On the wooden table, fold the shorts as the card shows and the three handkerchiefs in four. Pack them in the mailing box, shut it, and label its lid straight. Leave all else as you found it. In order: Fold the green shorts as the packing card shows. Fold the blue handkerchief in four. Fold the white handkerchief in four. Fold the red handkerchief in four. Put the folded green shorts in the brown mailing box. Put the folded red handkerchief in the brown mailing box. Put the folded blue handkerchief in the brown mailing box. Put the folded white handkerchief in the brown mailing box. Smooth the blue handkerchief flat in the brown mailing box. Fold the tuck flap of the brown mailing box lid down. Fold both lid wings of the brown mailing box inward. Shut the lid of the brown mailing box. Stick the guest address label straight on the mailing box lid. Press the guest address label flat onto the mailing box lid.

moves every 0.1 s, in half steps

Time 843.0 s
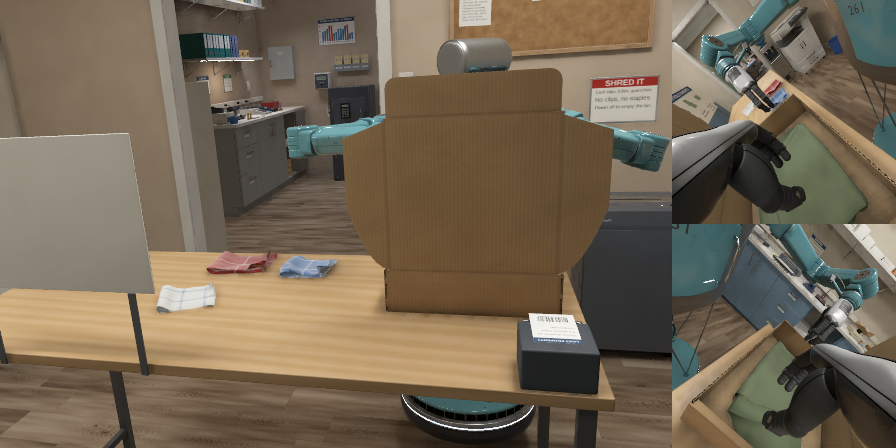C515 R541590600500600500597500477040t515519624i521575625m504575625e467546653 L597589582500600500598500481040t515480624i521426625m504425625e683559602

B499466500
B498460500
B498454500
B498449500
B498444500
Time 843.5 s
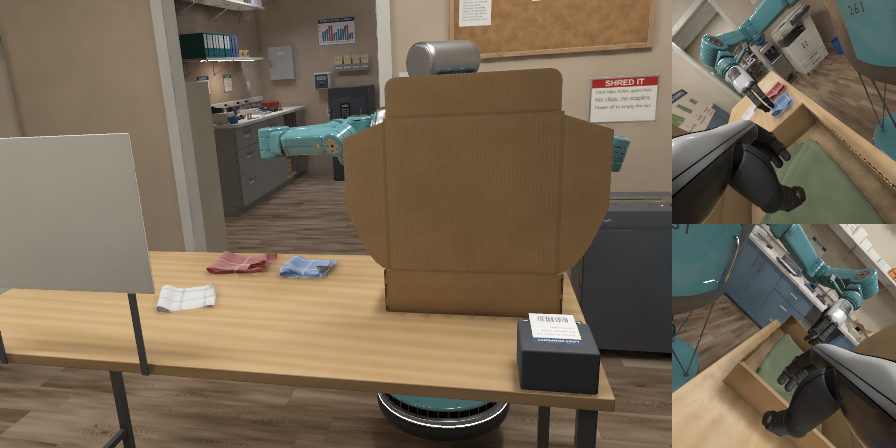C515 R521589605500600500597500477040t515519624i521575625m504575625e444546660 L577589588500600500598500481040t515480624i521426625m504425625e661559609

B498440500
B498437501
B497434501
B497432500
B497431500
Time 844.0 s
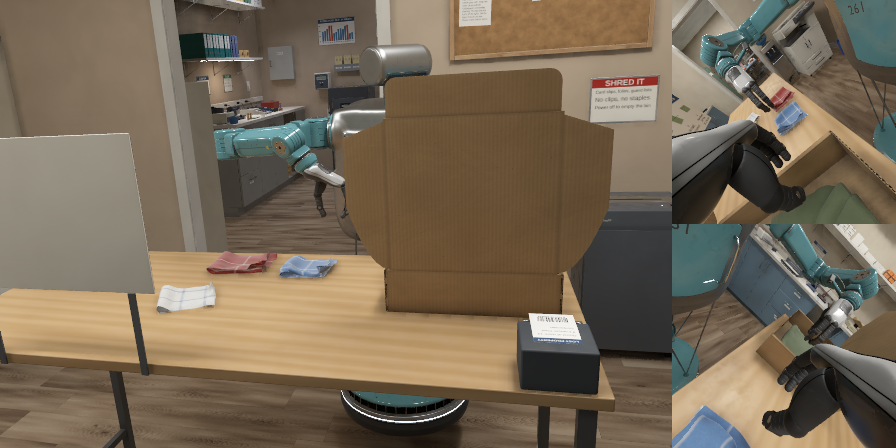C515 R484590616500600500597500477040t515519624i521575625m504575625e410546669 L540589598500600500598500481040t515480624i521426625m504425625e626559618

B498430500
B498430500
B497432500
B497433500
B498435500
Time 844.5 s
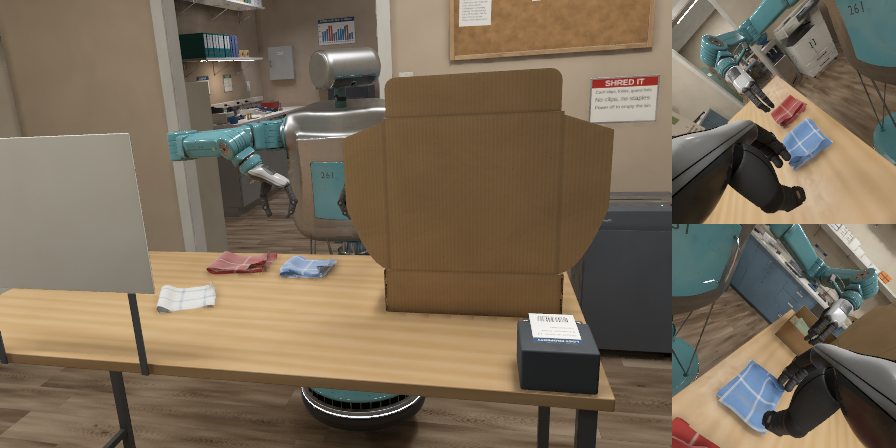C515 R446590626500600500597500477040t515519624i521575625m504575625e372546679 L502589609500600500598500481040t515480624i521426625m504425625e589559629

B498438500
B498442500
B498446501
B498451501
B498457500
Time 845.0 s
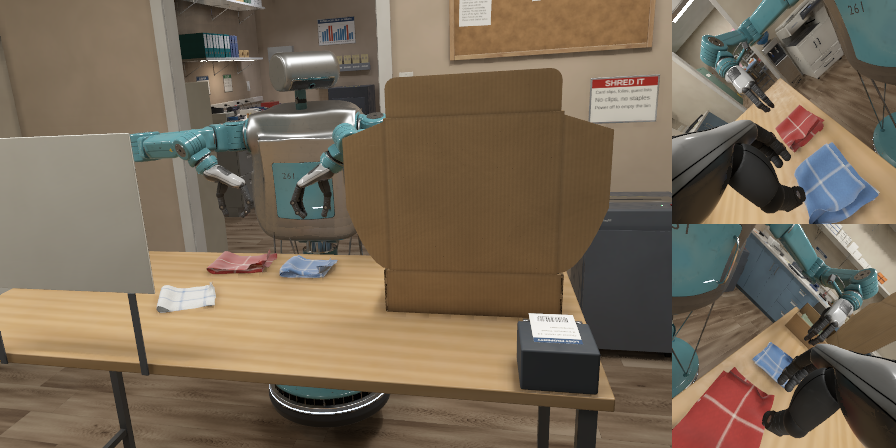C515 R415590634500600500597500477040t515519624i521575625m504575625e342546688 L472589617500600500598500481040t515480624i521426625m504425625e558559637

B498462500
B499468500
B499475500
B499482500
B500489500
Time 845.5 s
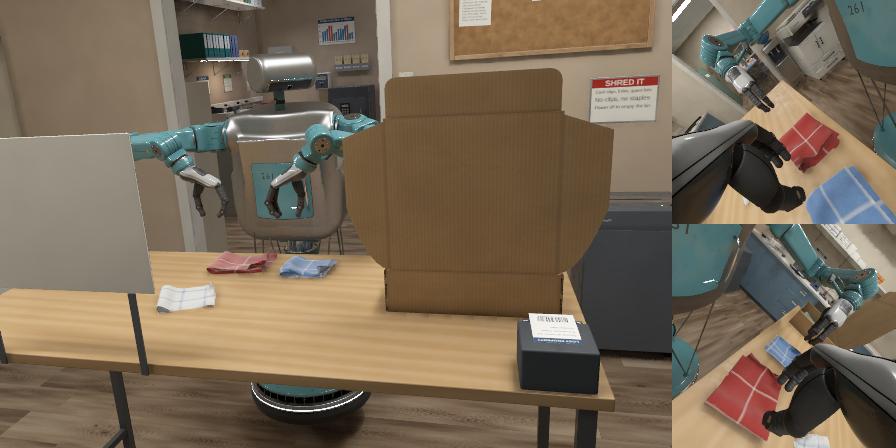C515 R399590639500600500597500477040t515519624i521575625m504575625e326546692 L456589621500600500598500481040t515480624i521426625m504425625e542559642

hold
hold
hold
hold
hold
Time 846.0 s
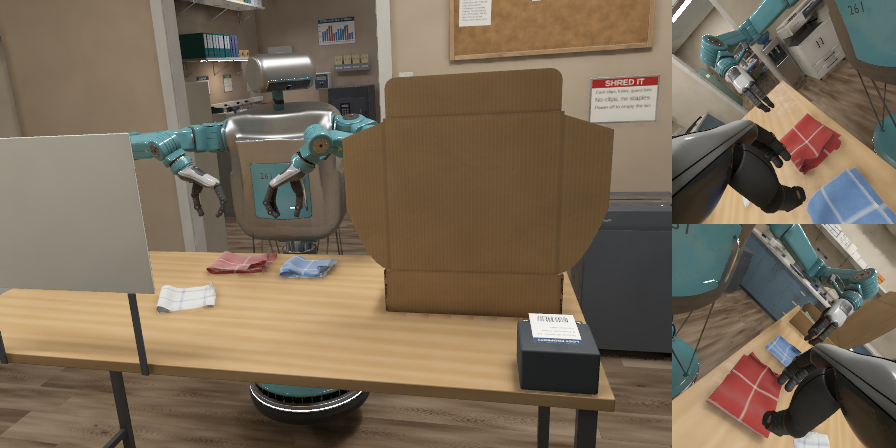C515 R399590639500600500597500477040t515519624i521575625m504575625e325546692 L455589622500600500598500481040t515480624i521426625m504425625e541559642

hold
hold
R504532499500498498500 L498532502500502498500
R506564497499494496500 L496564503m500499500
R507580495499494494500 L496580503499504496500t500496500i500502500m500501500
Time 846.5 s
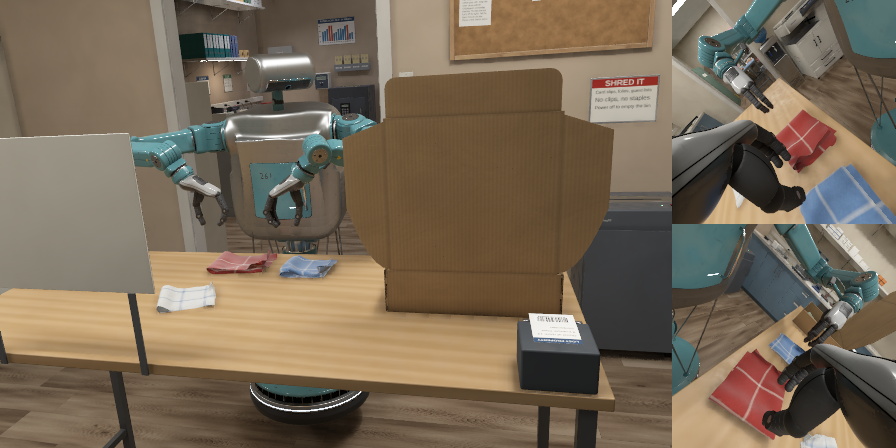C515 R400598638502600500598498480040t515519624i521575625m504575625e325550692 L454598622501600500598499480040t515480624i521426625m504425625e541562642

R507578495499494494500 L496578501499504496500t500499500i500501500
R506578497499494494500 L496578503499502496500t500497500i500502500
R506574497499494494500e506534499 L496576503499502496500t500501500i500500501
R504562497 L496564503500502498500i500499500
R502548500 L498548500i500499500
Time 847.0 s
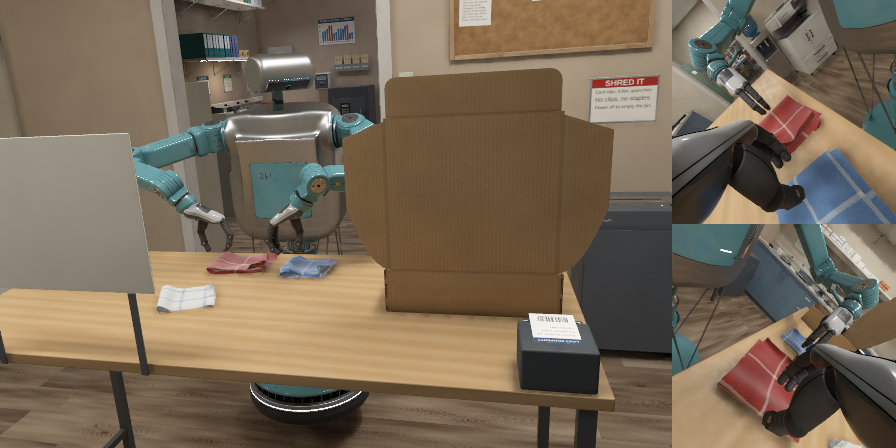C515 R401617637506600499599494484040t515519624i521575625m504575625e327560691 L454617622504600500597496477037t515479624i521427626m504426625e539570644

R500542500 L500542500t500501500
R500538500 L502538500
R500524500 L500524500
hold
hold
hold
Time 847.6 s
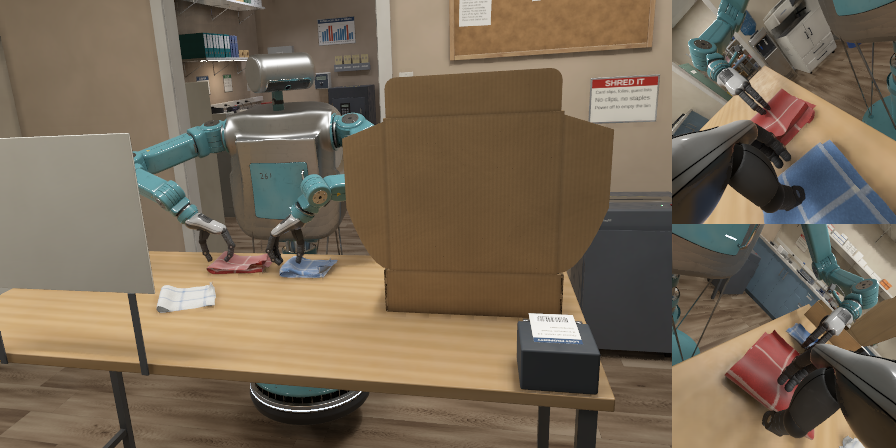C515 R401623637506600499599494484040t515519624i521575625m504575625e328563691 L454623622504600499597496477038t515479624i521426625m504426625e539574645

R500506500 L502504500
R500510500 L502510500
R500512500 L500512500e502498500
R500512500 L498512500
R500512500 L500510500
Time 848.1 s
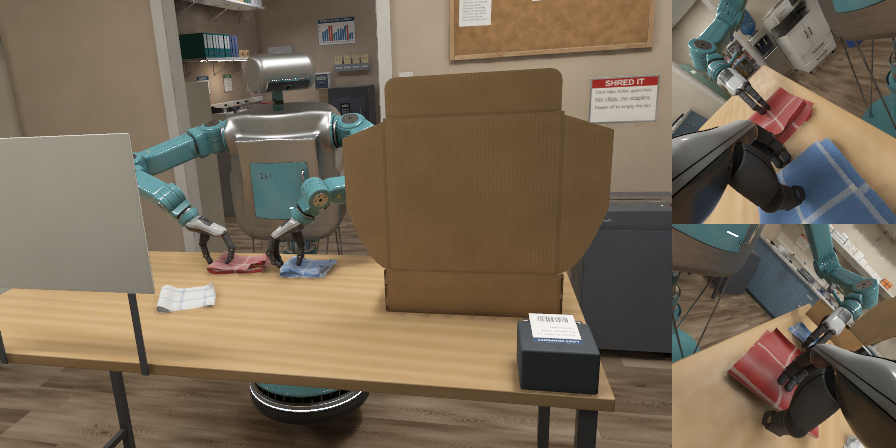C515 R401625637506600499599494484040t515519624i521575625m504575625e328565691 L454625622504600499597496477038t515479624i521426625m504426625e539574645

R500510500 L500512500
R500510500 L500512500
R500514500 L500512500
L502514500
hold
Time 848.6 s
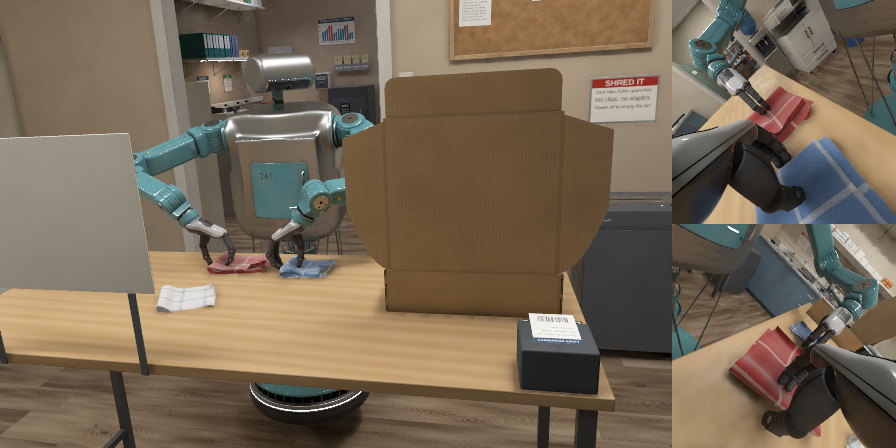C515 R401626637506600499599494484041t516519624i521575625m504575625e328565691 L454627622503600499597497478038t515480624i521427625m504426625e539574645

Rt499500501
R500514502
hold
Rt499501500m500499500
R502514500499500496500t500507499i500497500m500497499
Rt501515497i500491499m500495499 Lt500498500i500500501
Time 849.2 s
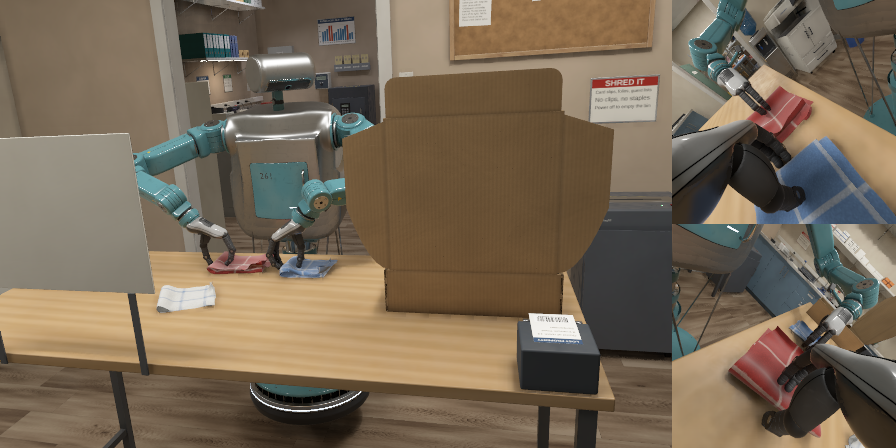C515 R401626637506600499599494484039t516519624i521573625m504573625e328565691 L454627622503600499597497478038t515480624i521428625m504426625e539574645

R504514499499500494500t502526494i500485497m500492498 L504512499t501491499i500504500m500502500
R508514499t502526493i500486496m500492498 L506512499499500496500t501483496i500509498m500505499
R508512501501500494500t502524492i499487496m500491498 L508514499t502473493i499517496m500509498
R504508501t501518493i499488496m500491498 L510514498t502476492i499518495m500509497
R502506500499500496500t501514495i500490498m500493499 L510510498499500496500t502480493i499517496m501509498
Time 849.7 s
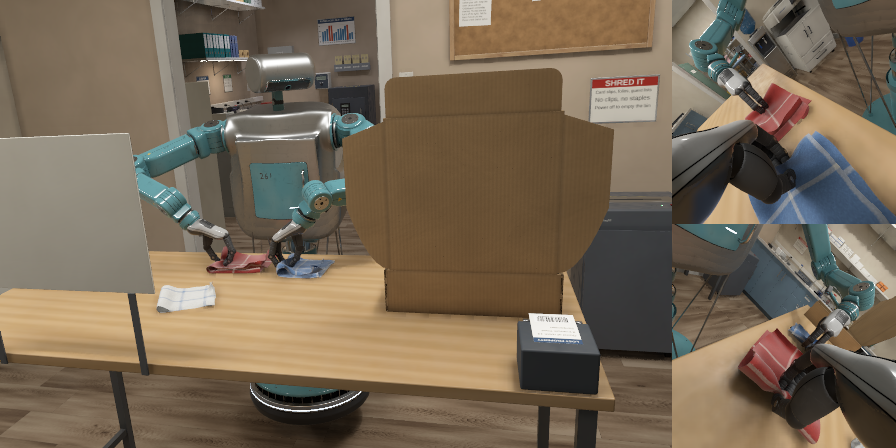C515 R403627637509600498598491484002t517543619i520559622m504562622e329567691 L454627622504600499597496478003t517456619i520440622m504436622e539575645

R502508500t501513495i500489497m500494499 L508508497i500511497m501507499
R502506500499500496500t501508497i500492498m500496500 L508508497499500494500t501493498i500509498m500504500
R504506499t500508498i500492498 Lt501493498i500510497m500504500
R504506497501500496500t500506499i500494499m500497500 L510510498499500494500t500495499i500509498m500503500
R504506497501500496500t500507498i500493498 L510510498
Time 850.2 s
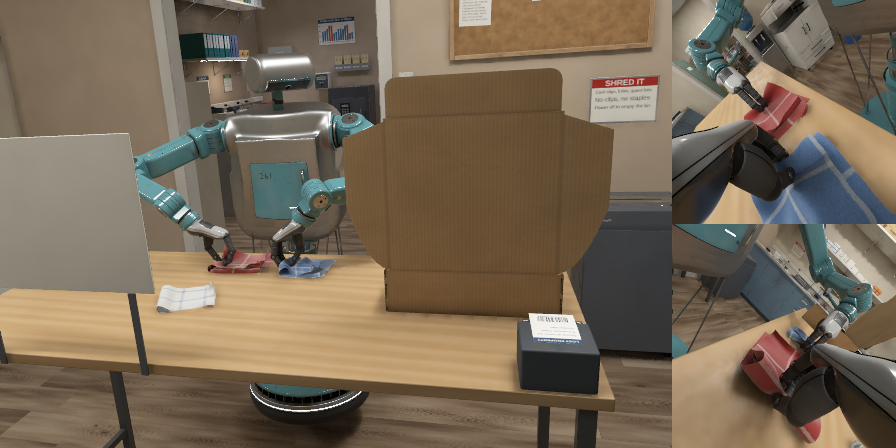C515 R404627637513599498598487484001t517543620i521558623m504559623e329568692 L455627622507600498597493478000t517455620i521440624m504440623e539574645

R504506499499500496500t500507498i499493498m500497500 L510510498t500497500i500509498m500503500
R504506499499500494500t501511496i499491497m501495499 L510512498499502496500t500494498i500511497m500504499
R504506499499500494500 L510510498499502494500
R504506499t502518492i500486495m501493497 L510510498499500494500t501486493i499516494m500507497
R506506499t502519491i500485494m500492497 L510510498499500494500
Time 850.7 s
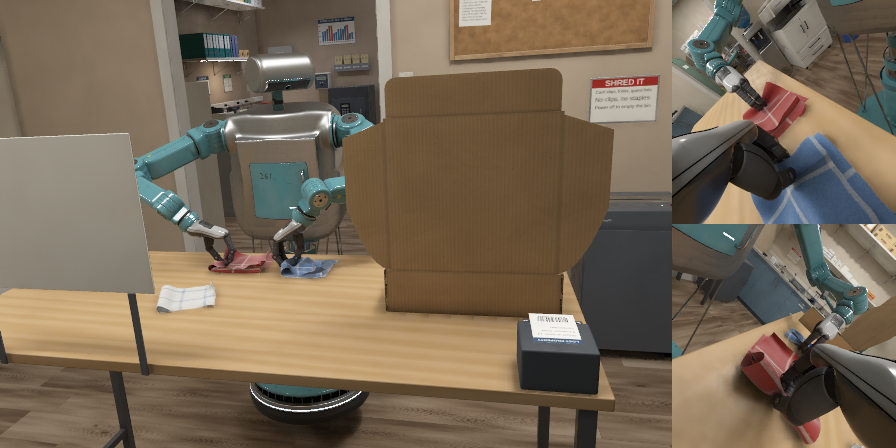C515 R405627637517599497597483484000t517543621i521558624m505558624e328569693 L456627622509600498597491477000t517455620i521441624m504441624e539573645

Ri500484494 L510510498t501486494
Lm500506498
Rt501518492i499485494
Rt501517493i498486495 Lt501487495i499515495
Rt500516494i498487495m500494498 Lt500488495i499514495
Rt500513495i498489496m500495498 Lt500491497i500513496
R502508500t500511496i499490496 L508510497499500496500t500492497i500512496m500504498
R504508499t500510497i499491497m500495499 L510510496499500494500t500493498i500511497m500504499
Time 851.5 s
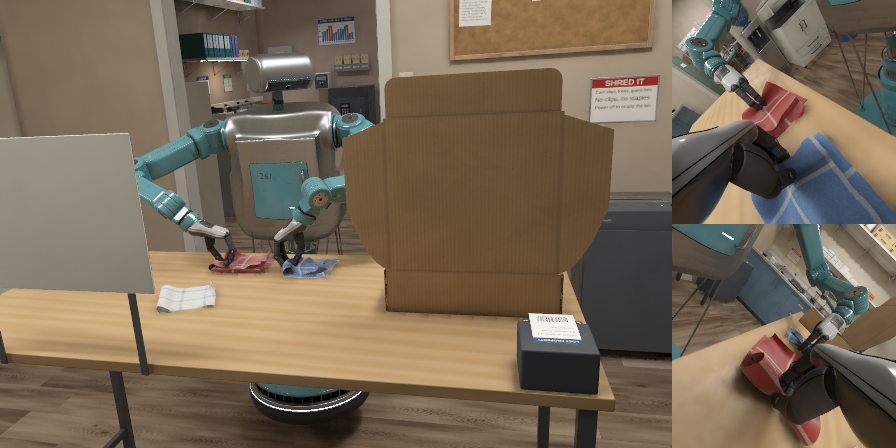C515 R405627637517599497597483484000t517542621i521557624m504558624e329569692 L457626622510599497597490477000t517456621i521441625m504442624e539573645

R506506499t500508497 L510510498499500492500t500494498i499510497
Rt500508498i500492498m500496499 L510508498498500490500
R504508497
Rt500508498e501496496 Lt499494499
Li500509497
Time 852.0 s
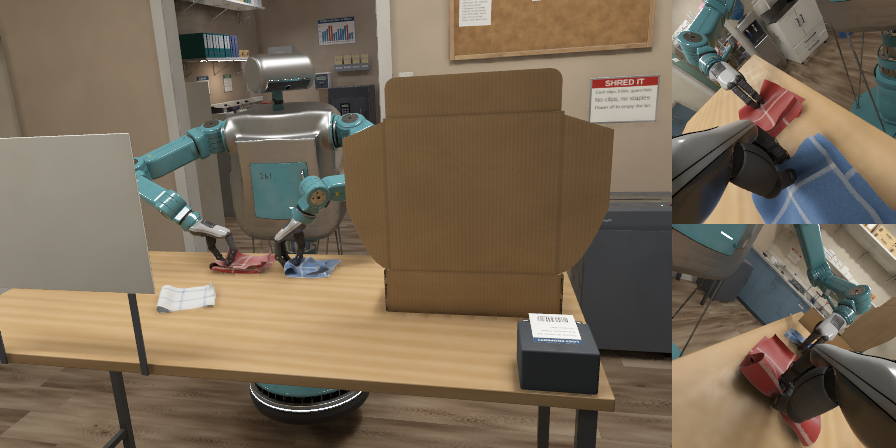C515 R406627637517599497597483484000t517542623i521557625m504557625e329569692 L458626622514599497596486478000t517457622i521442625m504442625e538572644

R500508500 Lt500495498
Rm501496498 Lt500494498
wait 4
R502500500t499508497 L506500499
R504490499 L506492499
R504484499 L504484497
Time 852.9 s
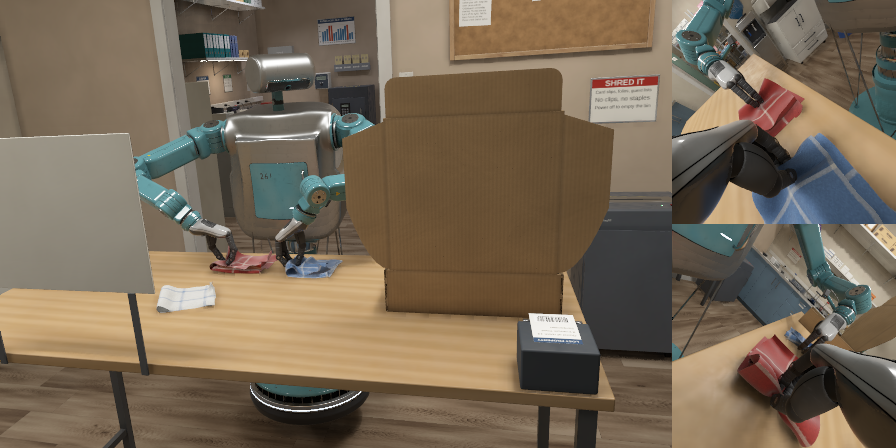C515 R406626637517599497597483484000t517541623i521557625m505556625e329568691 L459626621515599497596485477000t517457622i521442625m504442625e539572644

R504480499 L504480499
R502480500 L504478499
R504480497 L504480499
R504480499 L504480499
R504480499 L502482500
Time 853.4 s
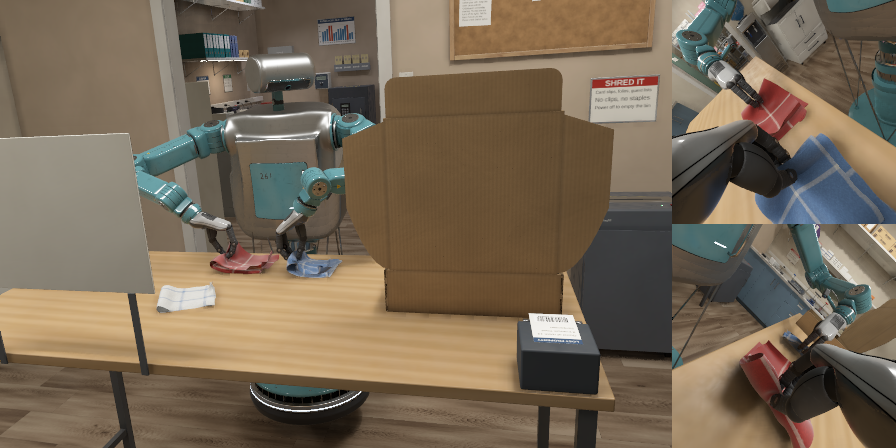C515 R407620636517599497597483484000t517541623i521557625m505556624e328566691 L460620621515599497596485478000t517457622i521442625m504442625e540570644

R502488500 L502488500
R500496500
Li499509497
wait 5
L500502500m501504499
hold
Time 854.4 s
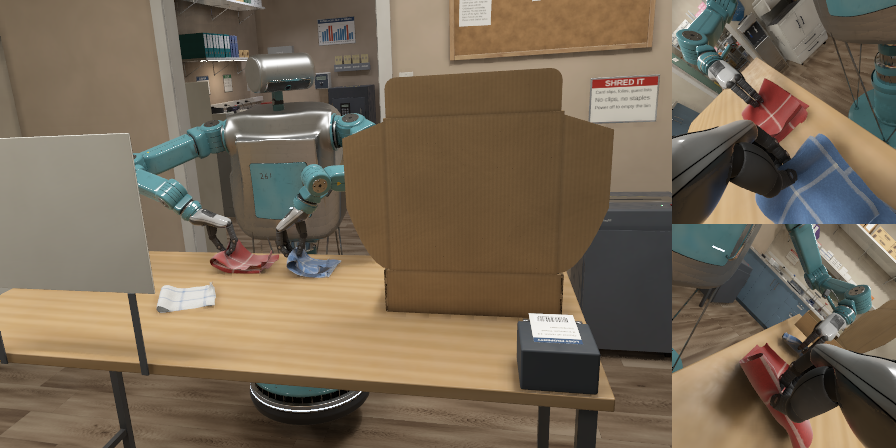C515 R407619636517599497597483484000t517541623i521557625m505556624e328565691 L460619621515599497596485477000t517457623i521442625m504442625e540569644

hold
Lm500504498
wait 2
R508486499501500504500 L506486499501500504500
R513470496501500508500 L512470498501500508500
R515464495502500512500 L518464497502500510500
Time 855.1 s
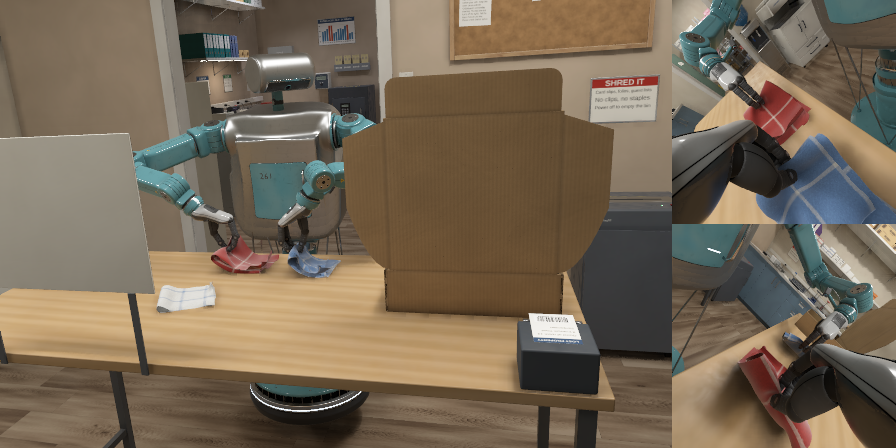C515 R409616636514599497598486484000t517541623i521557625m505556624e329563689 L461616621512599497597488477000t517457623i521442625m504443625e542568644

R516466497502500512500 L517466495504500510500
R518464497502500512500e514464475 L515466495504500510500
R516464497502500512500e516462475 L515464495502500512500
R516464497502500512500 L518464497502500512500
R516466497504500512500 L516466497504500510500
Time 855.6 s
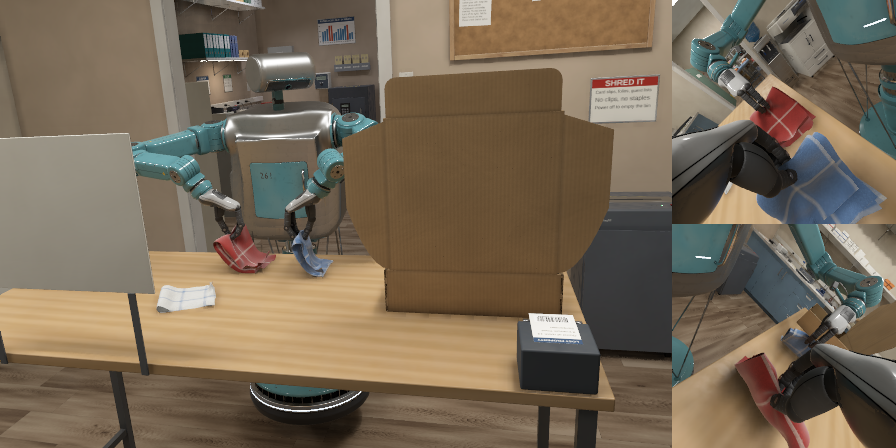C515 R413605635502600499599498484000t517541623i521557625m505556624e333554683 L466606620501600499597499477000t517457623i521442625m504443625e548565648

R514464498 L512464498503498504500
R510460498500504502500 L510460496500496502500
R508458499 L510458498500496500500
R510458498500504500500 L508458499500496500500
R510460498500506500500 L508460499500494500500
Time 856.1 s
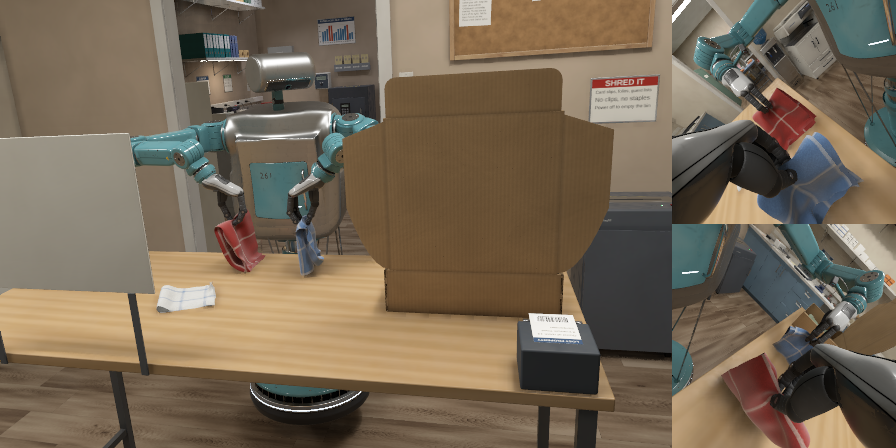C515 R416595635500600500598500481000t517541623i521557625m505556624e335548680 L468595619500600500598500480000t517457623i521442625m504443625e550561648

R508460499 L508460499e508474499
R508458499500504500500e503472495 L508458499500496500500e506476499
R508460497500506500500 L508460497500494500500
R503464493500514500500 L499466496500486500500
R494470489500522498500 L491472497502478500500
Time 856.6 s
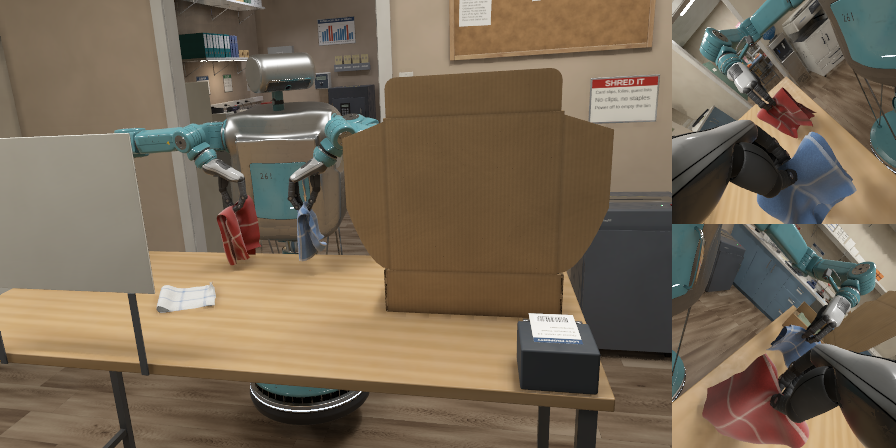C515 R417585634500600500596500472000t517541623i521557625m505556624e336542679 L469585619500600500599500489000t517457623i521442625m504443625e552556648

R490474486500526498500 L485474496500474500500
R490476486500526500500 L485474494500474500500
R492474487500526500500 L485474496500474500500
R492474487500526500500 L485474496500474500500
R490474487500526500500 L485474496500476500500
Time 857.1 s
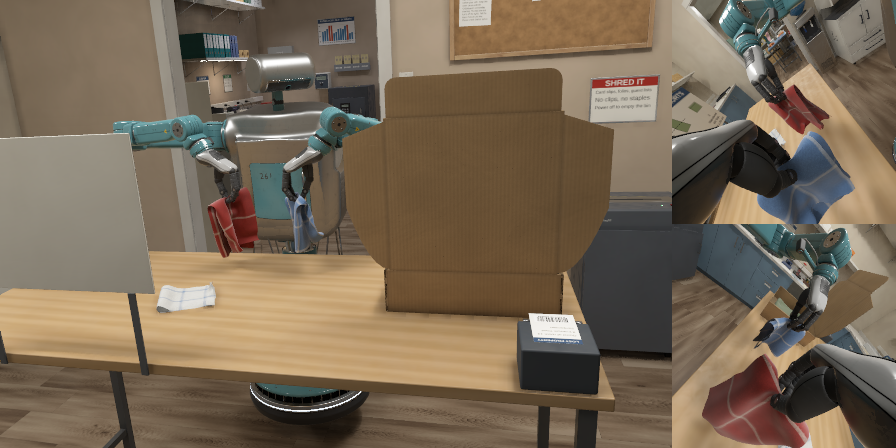C515 R415578630500600500588500452000t517541623i521557625m505556624e334537681 L466579618500600500599500511000t517457623i521442625m504443625e551553647

R490474487500526500500 L485474496500476500500
R490474487500526500500e501474506 L487474494500474500500
R492474487500524500500e501474506 L487474494500474500500
R492474487500524500500e505474503 L485474496500474500500
R490474487500526500500 L485476496500474500500
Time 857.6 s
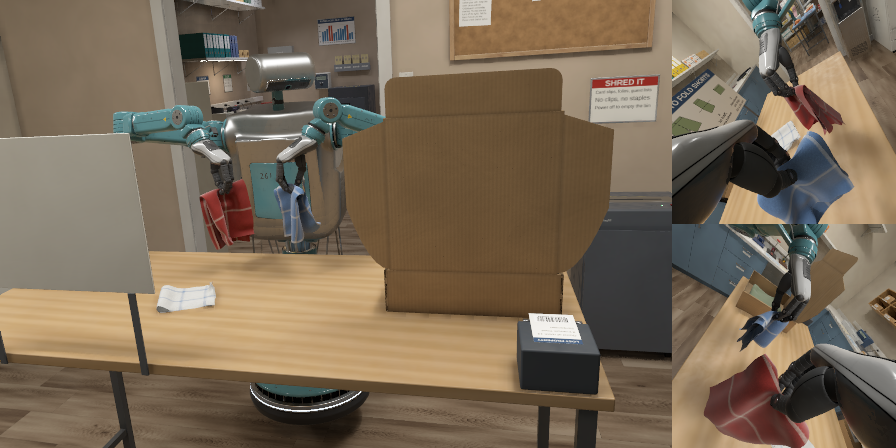C515 R412571627500600500573500431000t516541623i521557625m505556624e334531683 L461571616500600500593500536000t517457623i521442625m504443625e548549645

R488478488498528500500 L486478498500474500500
R486482488498528500500 L484482501500474500500
R484482488500526500500 L482484501498472500500
R484482490500526500500 L482484499500472500500
R484484490500528500500 L482482501500474500500
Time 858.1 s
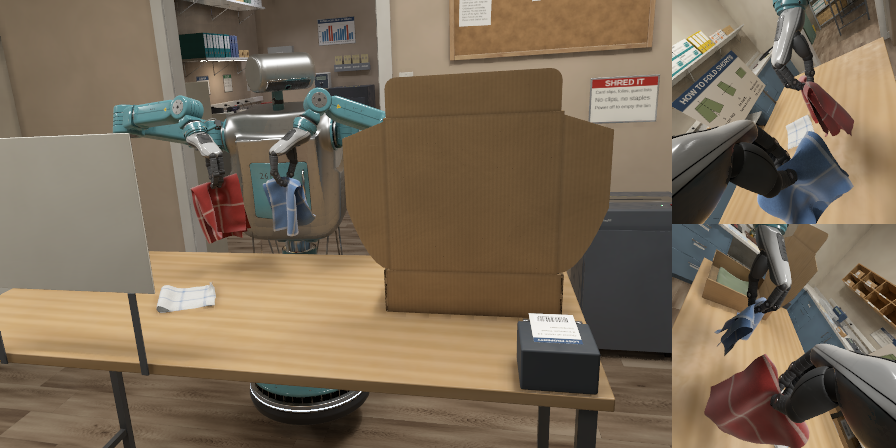C515 R408566624500600500553500415000t516541623i521557625m505556624e335526684 L457566616500600500581500559000t517457623i521443625m504443625e544545642

R484484490500528502500 L484484501500474500500
R484484488500528502500 L484484501500472500500
R484482488500528500500 L484484499500472500500
R484482490500528500500e507478505 L482482499500472500500e476474490
R484482490500526500500e507476505 L482482501500472500500
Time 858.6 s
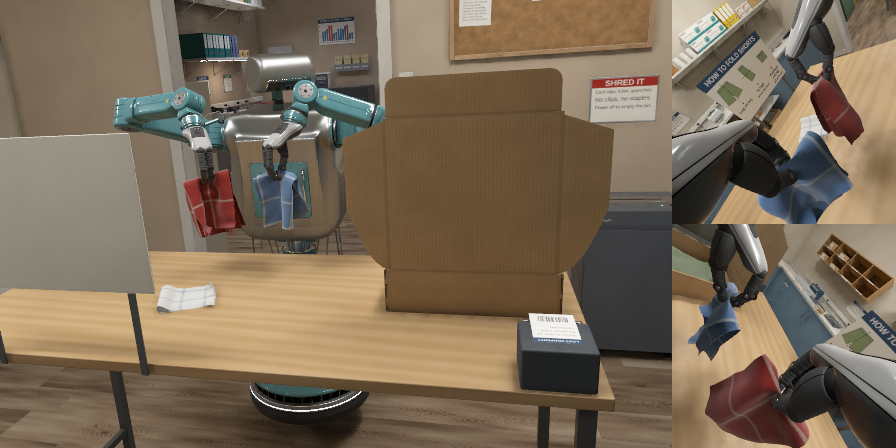C515 R404561621500600500529500404000t516541623i521557625m505556624e336521685 L452562616500600500563500577000t517458623i521443625m504443625e537540639

R484484490500526500500 L484484501500472500500
R484484490500528500500 L484484501500474500500
R484484488500528500500 L482484501500474500500
R486484490498526500500 L484484501500474498500
R491490493498516502500 L490490500498484498500
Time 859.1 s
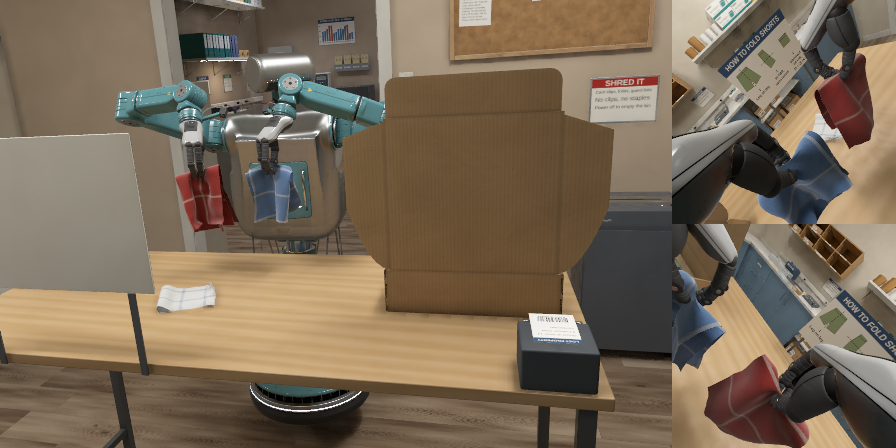C515 R400557618500600500506500400000t516541623i521557625m505556624e338517685 L448557616500600500543500590000t517458623i521443625m504443625e529534636

hold
R502500500500500500500 L500500500500500500500
hold
hold
hold
